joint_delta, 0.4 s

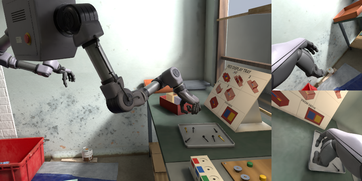R joints 7 17 93 -13 -88 69, 461 -459 62, -2 8 -100, 34 -94 -9, 5, tips 15 32 108, 22 61 110, 5 43 74, -11 40 66, -27 38 59. L joints -49 64 134 -17 -57 90, 350 411 170, 22 8 -97, -91 -34 -24, 70, tips 15 -4 124, 24 -89 125, 5 -89 125, -15 -90 122, -37 -90 109. Torso joints 452. Base. Camera -450 -878 450, 74 62 -25, 63 -77 -5

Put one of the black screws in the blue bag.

R430574506571523580500t500499500i500500500m500500500r500500499l500500499 L501501499500499500500t500499500i500500500m500500500r500500500l500500500 B500500500
